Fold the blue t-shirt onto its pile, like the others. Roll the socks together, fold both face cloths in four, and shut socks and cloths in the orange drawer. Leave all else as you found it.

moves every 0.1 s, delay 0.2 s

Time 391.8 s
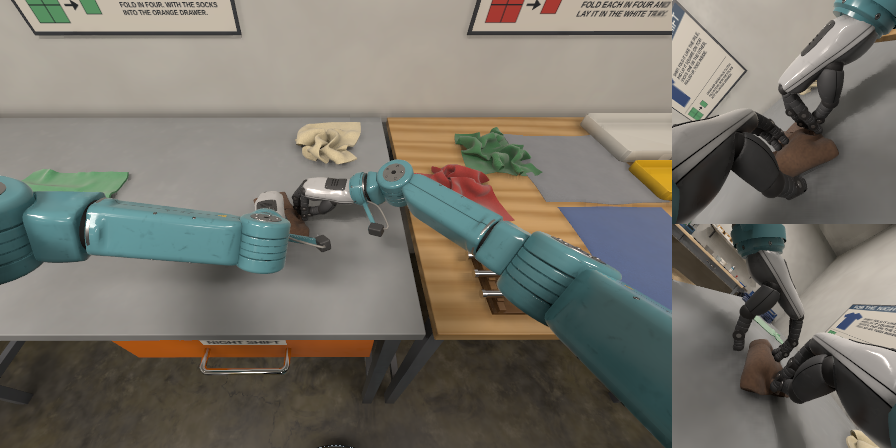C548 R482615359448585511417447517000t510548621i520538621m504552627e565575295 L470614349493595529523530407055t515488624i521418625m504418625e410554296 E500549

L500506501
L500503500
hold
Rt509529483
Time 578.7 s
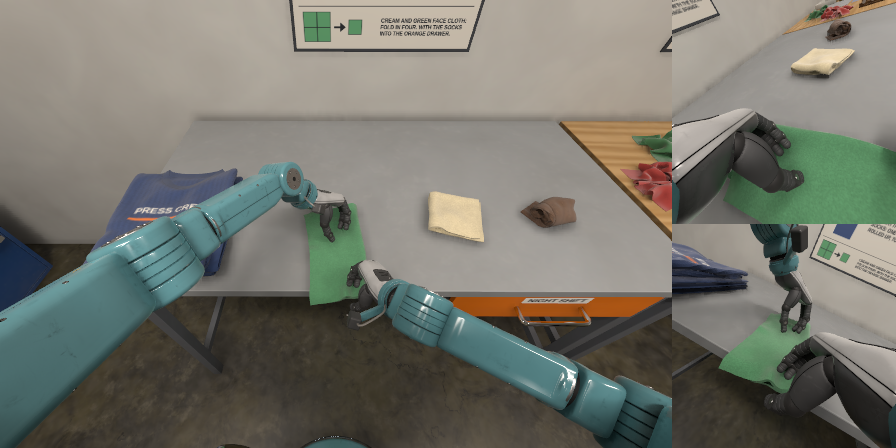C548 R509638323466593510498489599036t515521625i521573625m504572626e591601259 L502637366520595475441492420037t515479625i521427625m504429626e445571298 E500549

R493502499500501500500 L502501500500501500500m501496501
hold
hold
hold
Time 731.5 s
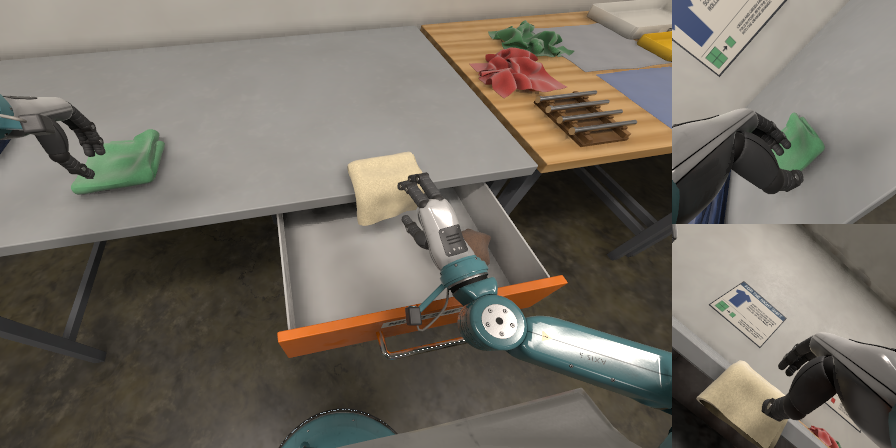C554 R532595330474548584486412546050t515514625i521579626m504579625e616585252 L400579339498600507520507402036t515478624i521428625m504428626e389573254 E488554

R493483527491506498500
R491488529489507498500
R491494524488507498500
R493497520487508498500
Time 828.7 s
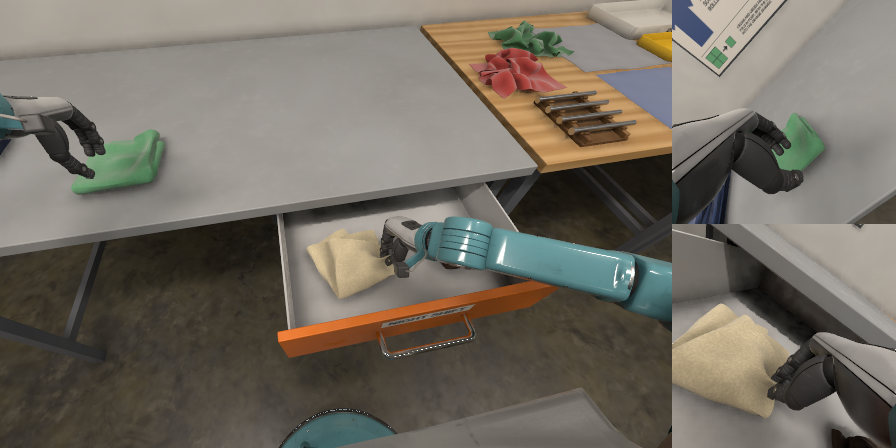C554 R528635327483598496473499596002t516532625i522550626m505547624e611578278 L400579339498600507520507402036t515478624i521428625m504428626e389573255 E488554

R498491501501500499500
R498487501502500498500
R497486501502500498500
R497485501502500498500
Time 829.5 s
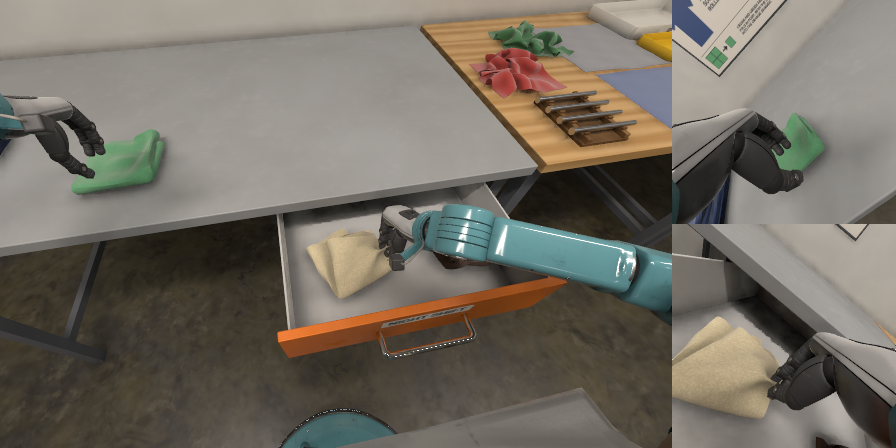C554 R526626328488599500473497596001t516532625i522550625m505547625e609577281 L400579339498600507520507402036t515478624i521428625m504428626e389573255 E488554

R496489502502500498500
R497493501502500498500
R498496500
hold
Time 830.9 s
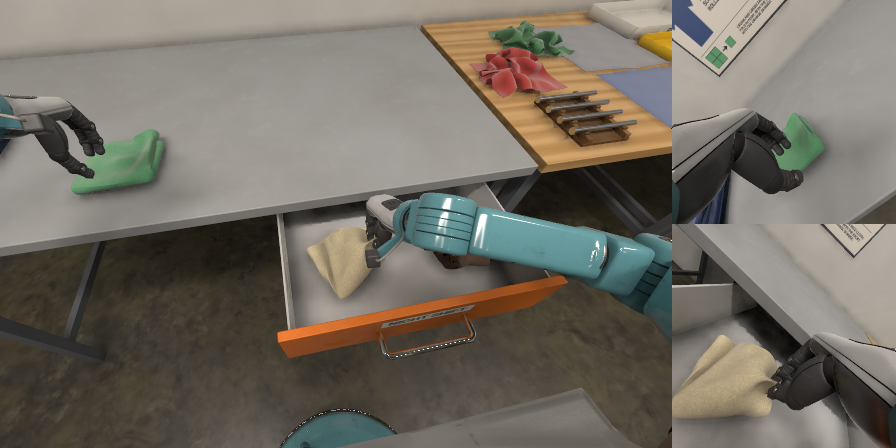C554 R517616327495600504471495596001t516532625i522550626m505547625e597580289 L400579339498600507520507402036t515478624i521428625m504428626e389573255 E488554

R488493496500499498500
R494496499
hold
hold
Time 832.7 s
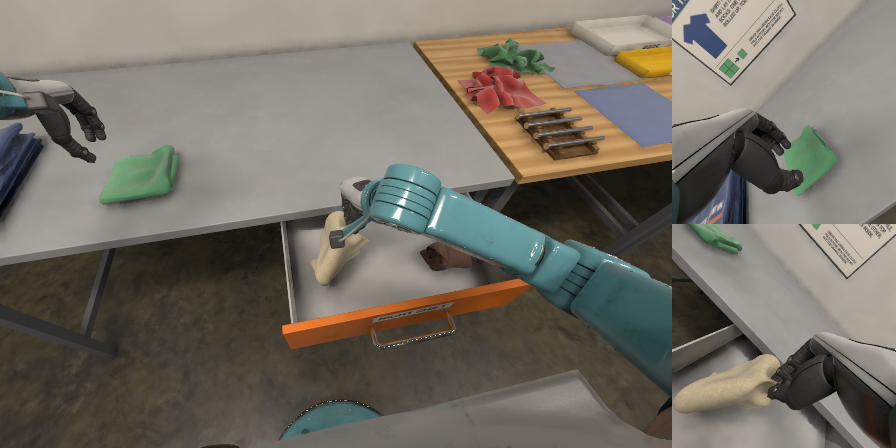C554 R508611333498600505470494595001t516532625i522550626m505547625e584588290 L398577347498600508520508402036t515478624i521428625m504428626e391570261 E488554

R500480500e496483491 L500480500e505477499
R500479500e495483491 L500480500e505477499
R500479500e495483491 L500480500e504477499
R500481500e494484490 L499481501499500500500e505477499
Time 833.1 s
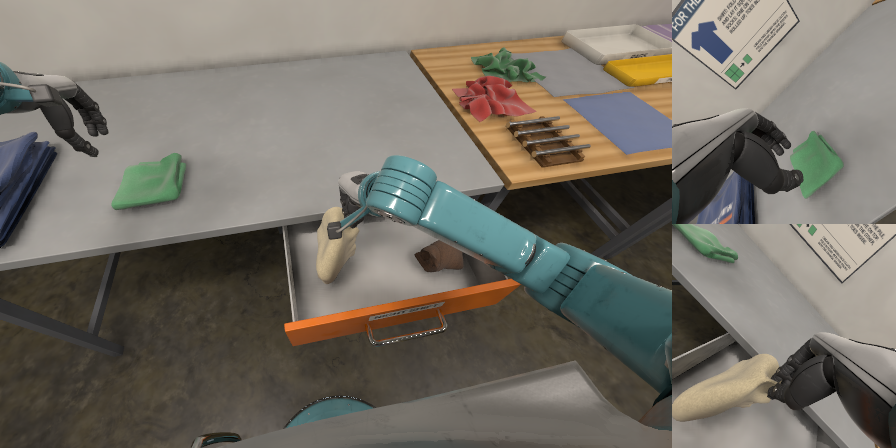C554 R508611336498600505470494595001t516532625i522550626m505547625e581590290 L398577351498600507520508402036t515478624i521428625m504428626e393570264 E488554

R500484500e494485489 L500485501e505479498
R500489500e494490488 L500490501e505485497
R500496500500500500500e494498491
Re496502496
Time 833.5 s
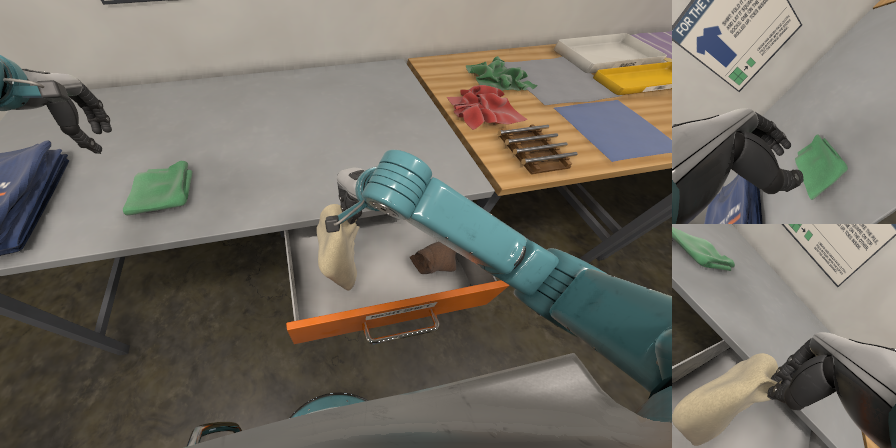C554 R507613339498600505470495595001t516532625i522550625m505547625e579593289 L397578354499600507520507402036t515478624i521428625m504428626e394571266 E488554

hold
hold
R500499500500500500500
R500499500
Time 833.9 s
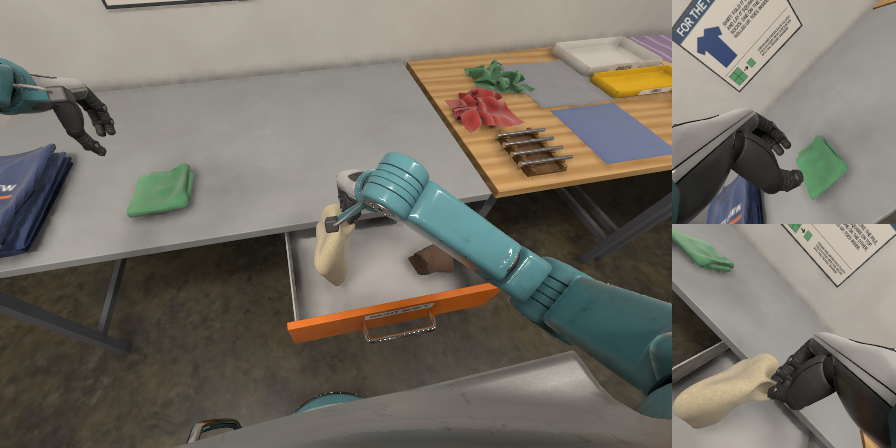C554 R507614340498600505470495595001t516532625i522550625m505547625e577595287 L397580354498600506520507402036t515478624i521428625m504428626e394571266 E488554

hold
hold
R498492499501499500500 L504501500501501500500t500501500i500499500m500499500
R496484499 L508502501501503500500t500507500i500493500m500493500
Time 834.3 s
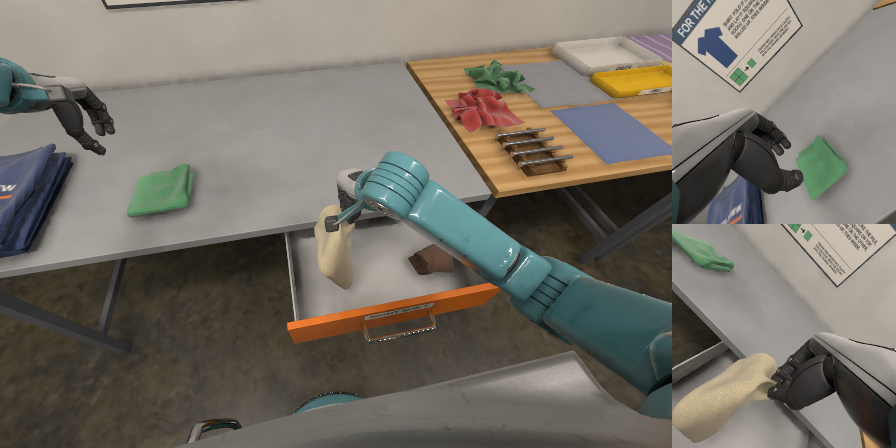C554 R507614340499600505470495595001t516532625i522550625m505547625e577595287 L397580354498600506520507402036t515478624i521428625m504428626e394571267 E488554

R494477498502498501500 L513504501502505500500
R494472498503497501500 L516505500503506500500
R493468497503497501500 L517506499503506500500
R493467498503498501500 L516506499503506500500
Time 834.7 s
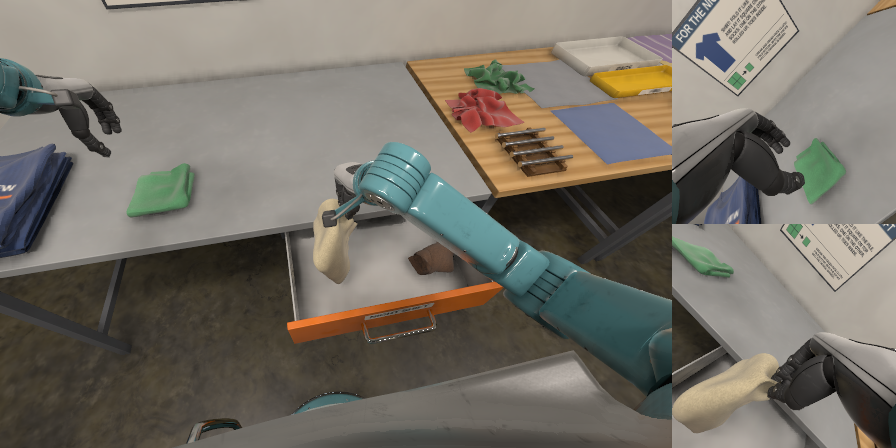C554 R505607339498600507468492594001t517532625i522550626m505547625e575594290 L401581355499600509515509401048t515484624i521422625m504422626e395574266 E488554

R494468499503498501500 L516507499502507500500
R495468499503497501500 L516507498502507500500
R496468499503497501500 L516506497503507500500
R497468499503498502500 L515506496504508500500
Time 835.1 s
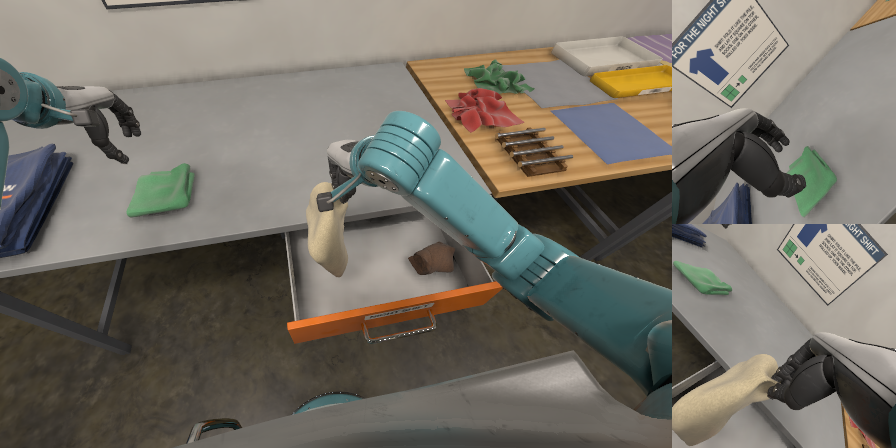C554 R502593339496599512465487593001t517532625i522550626m505547625e571590296 L408584354499599513505513401049t515485624i521421625m504421626e396577264 E488554

R497468499503499502500 L515507494504508500500
R497468499504499501500 L515508493504508499500
R496468500504499501500 L515508492504508499500
R497468501503499501500 L515508491504508499500
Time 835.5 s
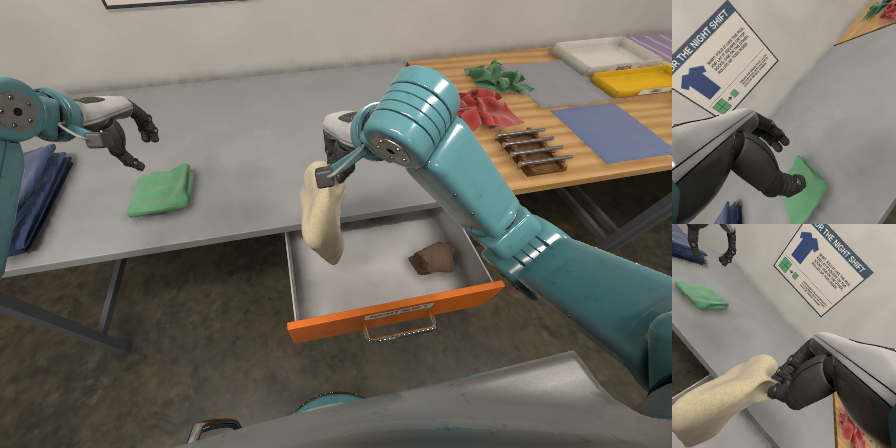C554 R501579338493598516463482591001t517533625i522550626m505547625e566585301 L414587353501598518494518402049t515485624i521421625m504421626e396581260 E488554

R498468501503499502500 L515509490503508499500
R498469501503499502500e493481513 L514509490503508500500
R498475501503499501500e497482512 L511507491503506500500
R499483500e500485510 L507505493502504499500
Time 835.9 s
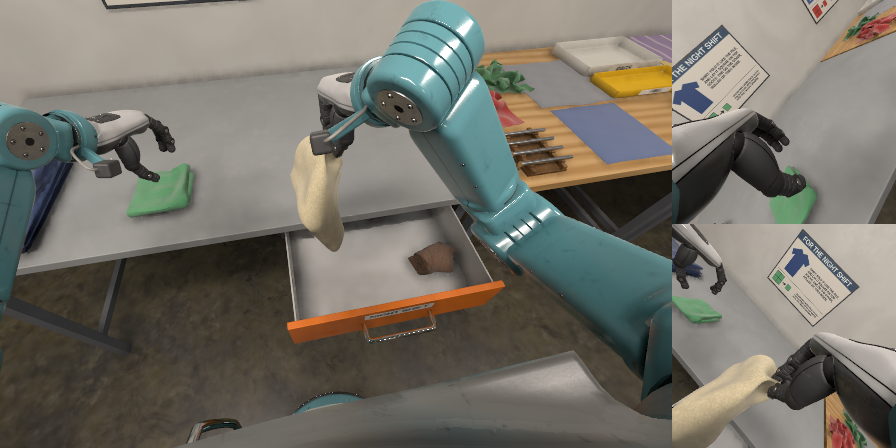C554 R500567339491597521462478590001t517533624i522550626m505547625e562580306 L420590349504597523484523404049t515485624i521421625m504421626e396584256 E488554

R500492500501500500500
L501500499500501500500
L501500500
hold
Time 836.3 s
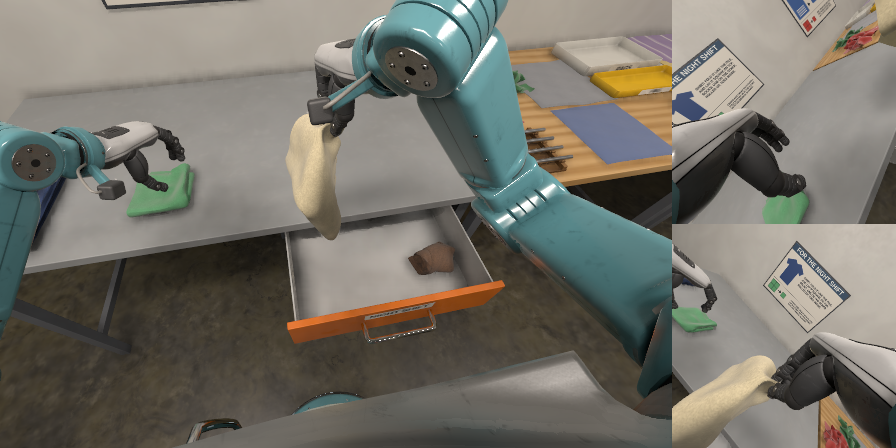C554 R499559339490597523462475589001t517533624i522550626m505547625e562573310 L424592347506597525478526406049t515485624i521421625m504421626e396586252 E488554

hold
hold
E505494
R500499500 E515478
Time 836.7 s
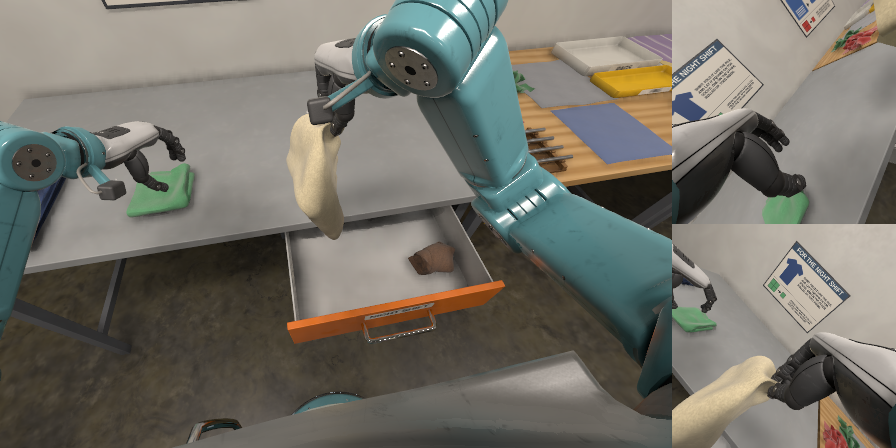C554 R499560339490597523462475589001t517533624i522550626m505547625e562573310 L424592347506597525478526406049t515485624i521421625m504421626e396586252 E488554

E524465
E523465
hold
hold
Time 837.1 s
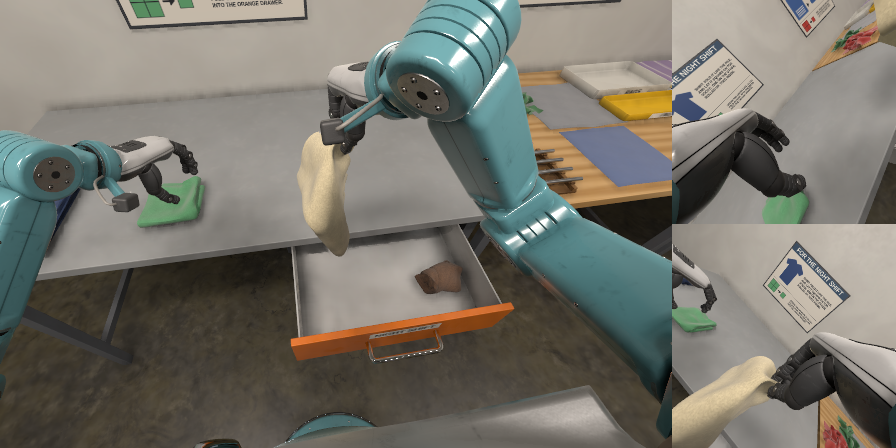C549 R506561337492597524468475591001t517533624i522550626m505547625e566575304 L431594350508597525472526408049t515485624i521421625m504421626e397588257 E492549

hold
hold
hold
hold
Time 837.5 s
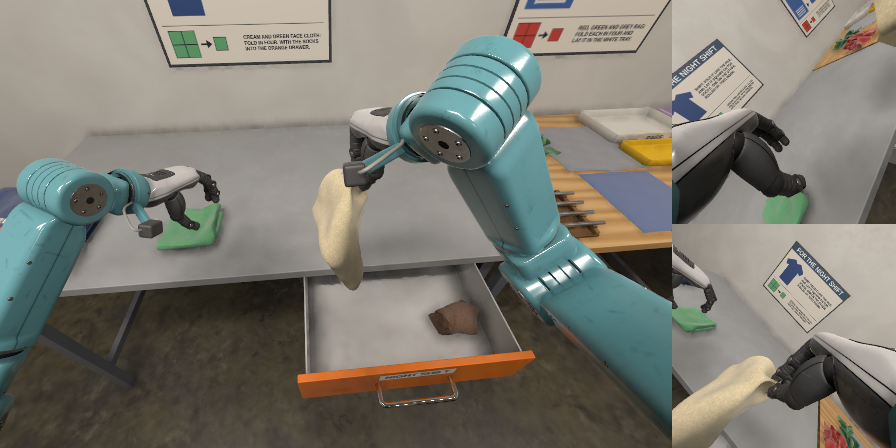C546 R510562336492597524471475592001t517533624i522550626m505547625e569576301 L436595352508597525468526409049t515485624i521421625m504421626e398589260 E494546

hold
hold
hold
hold
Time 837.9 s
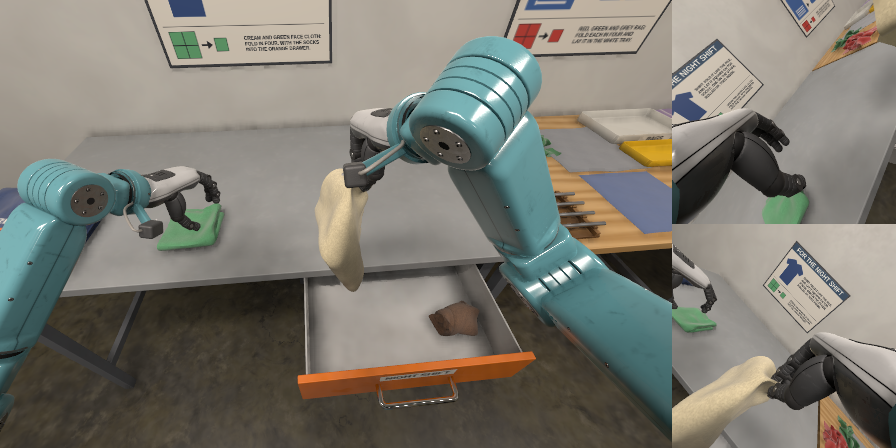C546 R510562336492597524471475592001t517533624i522550626m505547625e569576301 L436595352509597525468526409049t515485624i521421625m504421626e398589260 E494546

hold
hold
hold
hold
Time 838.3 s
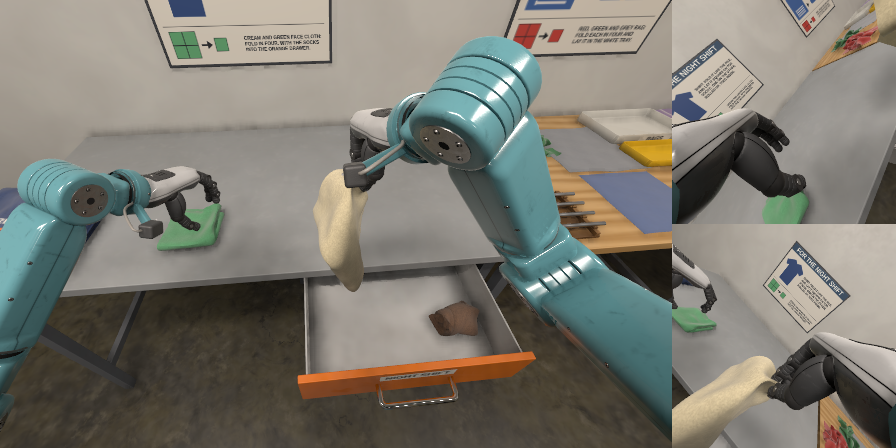C546 R510562336492597524471475592001t517533624i522550626m505547625e569576301 L436595352508597525468526409049t515485624i521421625m504421626e398589260 E494546

R501500504500496500500 L501499501501502500500
R503500508500493500500e516497499 L503499502501505499500
R505499512501490501500e524493499 L505499504501508499500
R506499514501487501500e523495498 L506498504502509499500
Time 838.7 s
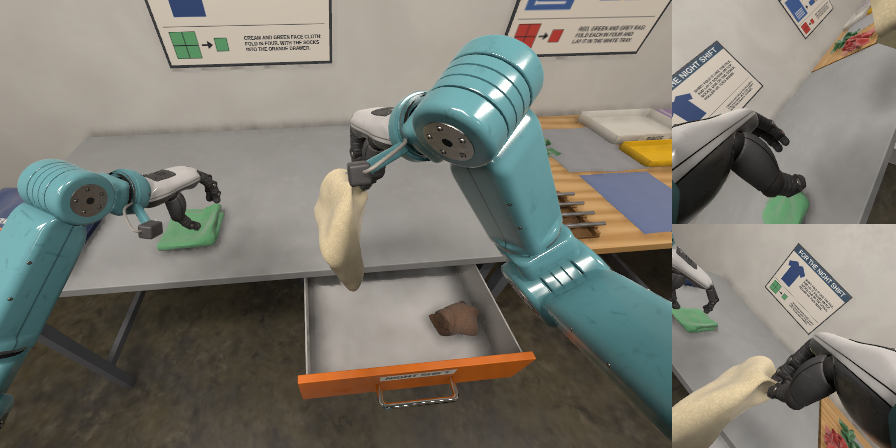C546 R511562338491597524466475591001t517533624i522550626m505547625e572576301 L436595352510596525465527410049t515485624i521421625m504421626e398589261 E494546

R506499515500485501500 L506498504502510499500
R506499515500485500500 L506499504502510499500
R505499515500485500500 L506499505502510498500
R505500514500485500500 L507498504502510498500
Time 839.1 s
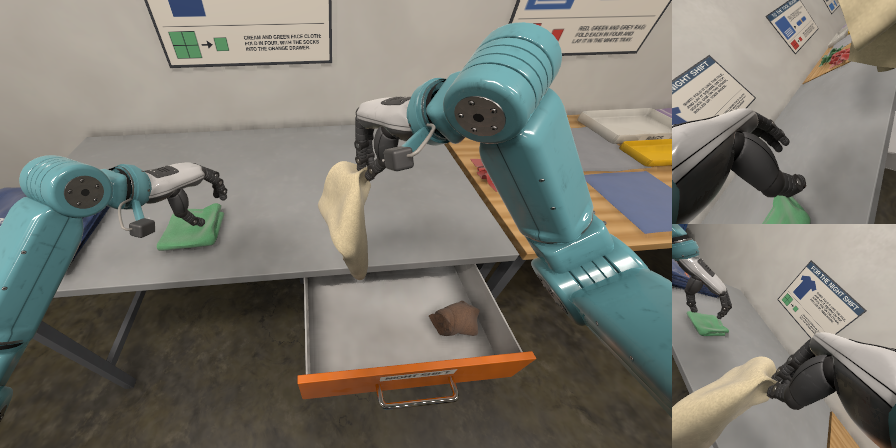C546 R513562344486597522449474582001t518533625i522550626m505547625e580574300 L439594354515595526453530417049t515485624i521421625m504421626e398587262 E494546

R505500513500485501500 L506498504503511499500
R505500512500486501500 L506499504503510499500
R505500511500486500500 L506499504502509498500
R504499511501485500500 L506499504501509498500
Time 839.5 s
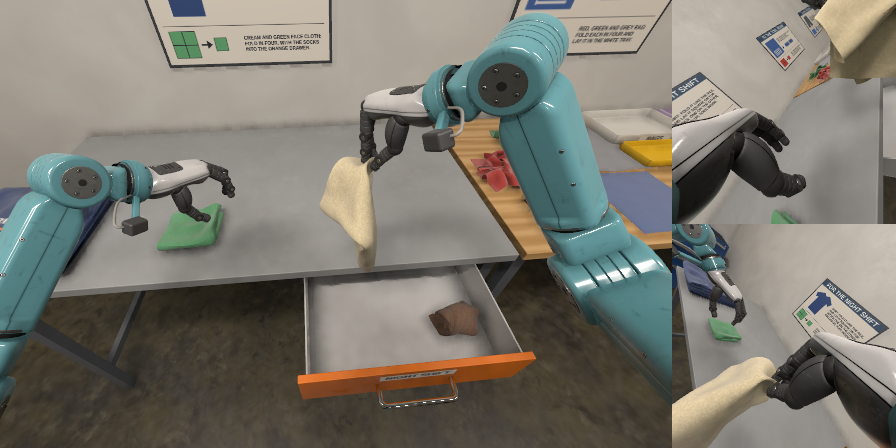C546 R515562349482597518432474569001t518533625i522550626m505547625e583573299 L442593356521594527442534426049t515485624i521421625m504421626e399586264 E494546

R504499511501485500500m500488493 L506500504501509499500
R504500510500486500500 L506500504501509499500
R504501510500486500500 L506499504501509498500
R503500510500485500500 L506499504501508498500
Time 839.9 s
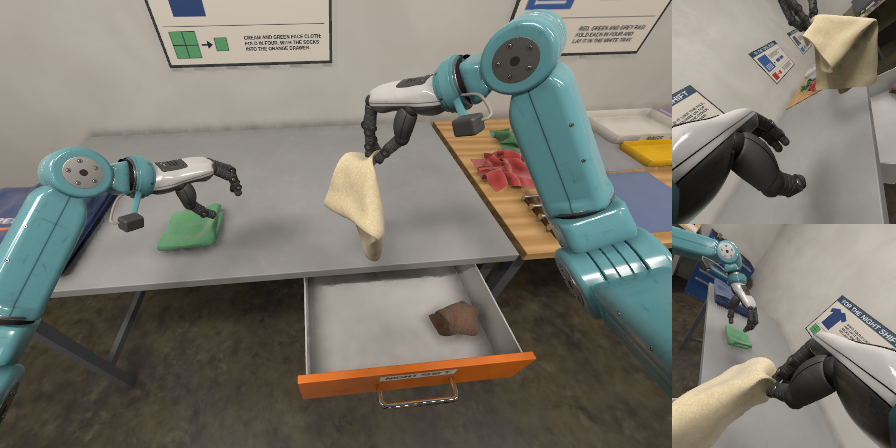C546 R516562354479597514419474553000t519533625i522550626m505546624e584571300 L445593357526593525433536435049t515485624i521421625m504421626e400585268 E494546

R503500509500485500500 L505499504501508499500
R503500508500486500500t501541479 L506500503501508499500
R503500508500486500500 L506499503501508498500
R503500508500485500500 L506499504501508498500
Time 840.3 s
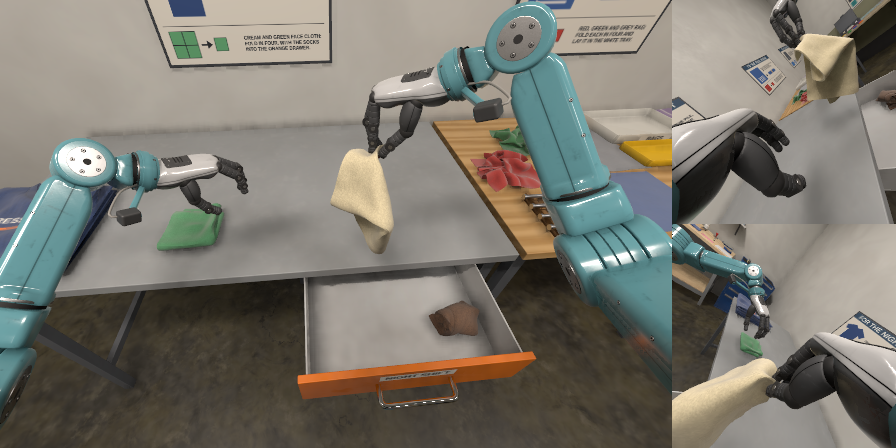C546 R518562358476597509410474534000t520533625i522550626m505545624e582567303 L448592359531592523427539444049t515485624i521421625m504421626e403583271 E494546

R503501507500485500500 L505499504501509499500
R503501506500486500500 L505500503502508499500
R502500505500489500500 L504500502501506499500
R501500503500493500500 L504499502501504499500
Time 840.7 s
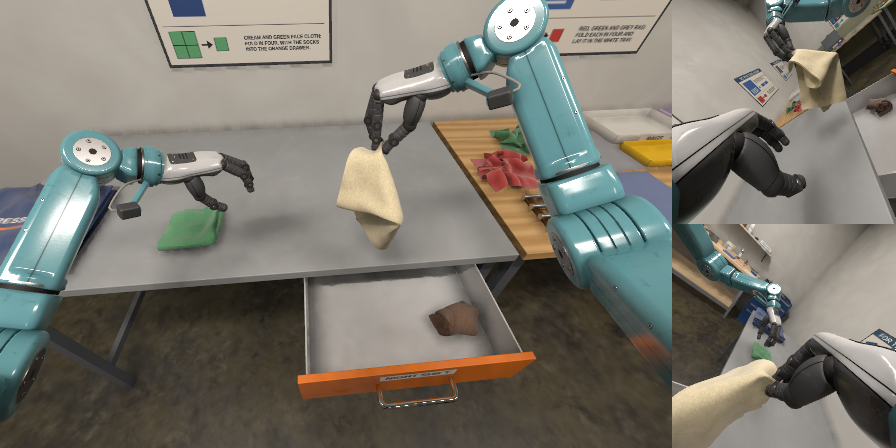C546 R519562360474597504405474514000t521533625i522550626m505545624e578562306 L450592360536591521421541454049t515485624i521421625m504421626e405581275 E494546

R501500501501496499500
L500500500500501500500
R500500500500500500500
L500500500
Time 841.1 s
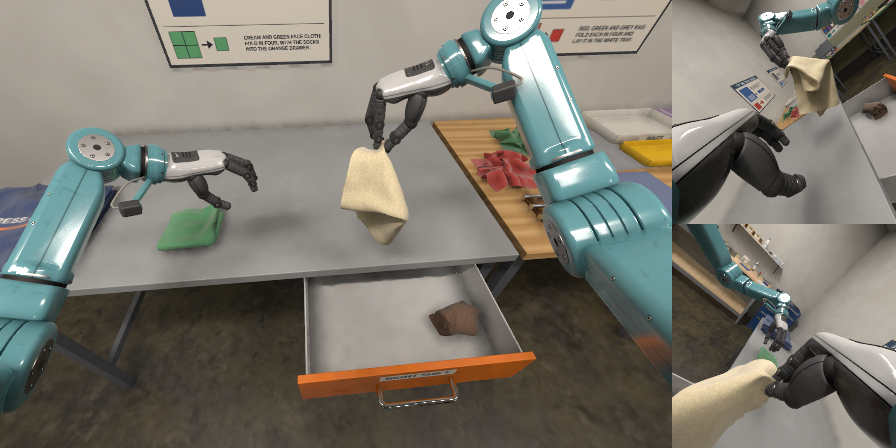C546 R519562361474597502404474507000t521533625i522550626m505544624e577560307 L451592361537591520420543458049t515485624i521421625m504421626e407580277 E494546

hold
hold
hold
hold
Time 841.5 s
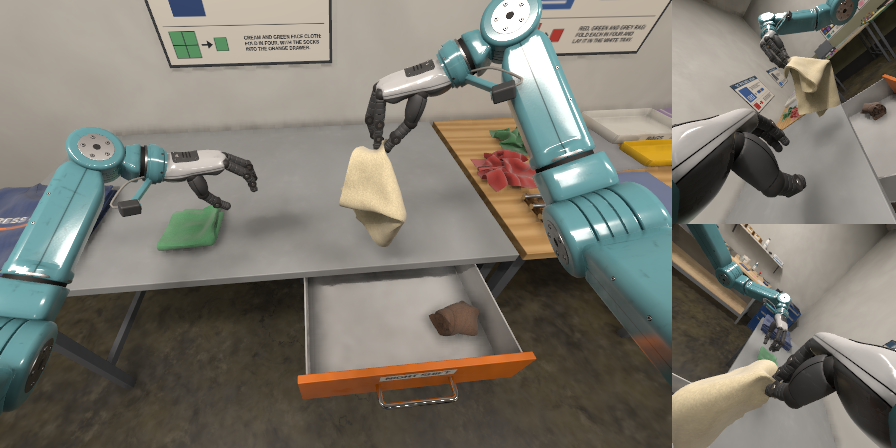C546 R519562361474597502404474508000t521533625i522550626m505544624e577560307 L451592361538591520420542458049t515485624i521421625m504421626e407580277 E494546

hold
hold
hold
hold
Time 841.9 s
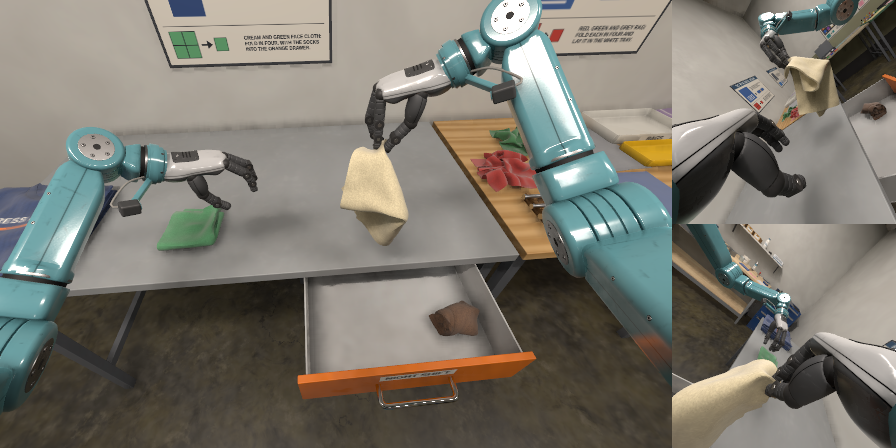C546 R519562361474597502404474508000t521533625i522550626m505544624e577560307 L451592361538591520420542458049t515485624i521421625m504421626e407580277 E494546

hold
hold
hold
hold
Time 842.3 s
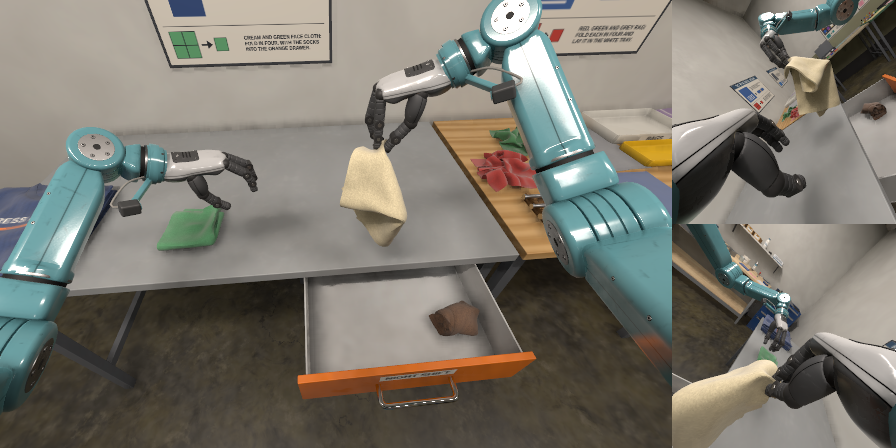C546 R519562361474597502404474508000t521533625i522550626m505544624e577560307 L451592361538591520420542458049t515485624i521421625m504421626e407580277 E494546

hold
hold
hold
hold
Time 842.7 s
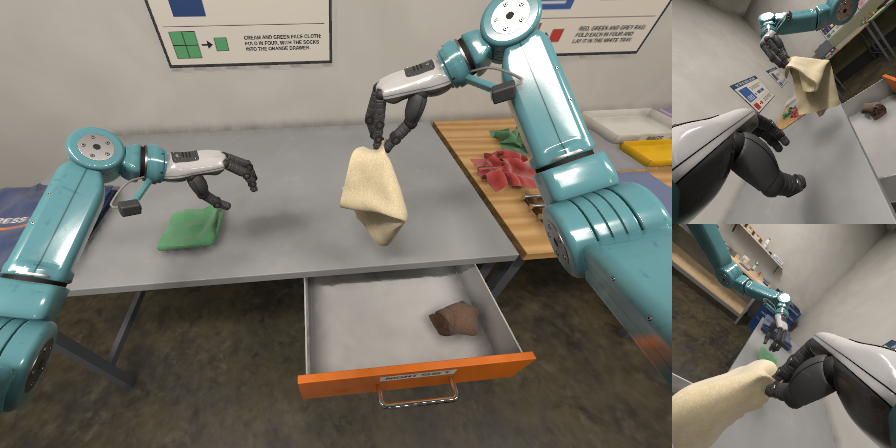C546 R519562361474597502404474508000t521533625i522550626m505544624e577560307 L451592361538591520420542458049t515485624i521421625m504421626e407580277 E494546

hold
hold
hold
hold
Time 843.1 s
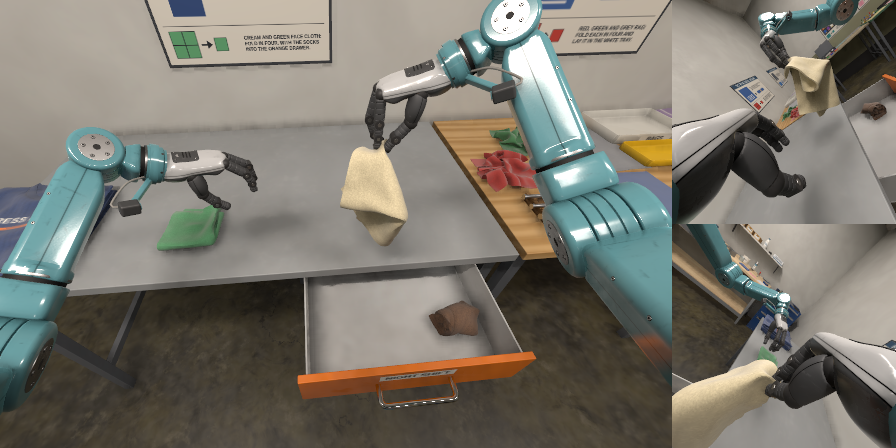C546 R519562361474597502404474508000t521533625i522550626m505544624e577560307 L451592361537591520420542458049t515485624i521421625m504421626e407580277 E494546

hold
hold
R498500496500499500500 L502501500497500500500
R495500492500498500500 L505501501494499500500
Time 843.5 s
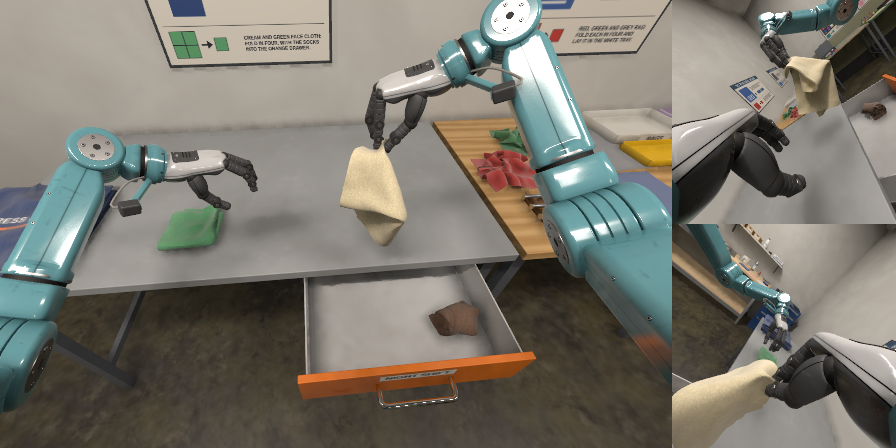C546 R519562361474597502404474508000t521533625i522550626m505544624e577560307 L451592361537591520420542458049t515485624i521421625m504421626e407580277 E494546

R493500488500498500500 L509501501490499500500
R492500485500497500500 L511502501488499500500
R492500485500497500500 L512502501487498500500
R492500485499497500500 L513503501487498500500
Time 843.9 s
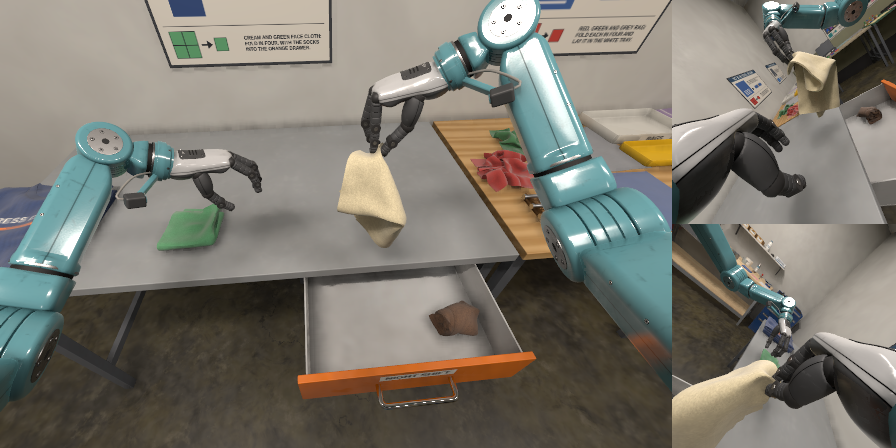C546 R516562356474597502404474505000t521533625i522550626m505544624e577562306 L454593361538592508420537452049t515485624i521421625m504421626e409577280 E494546

R492500486499497500500 L514503501487498500500
R492500487500497500500 L515502501487498500500
R493500488500497500500 L516503501487498499500
R494500489500497500500 L516503501487498499500
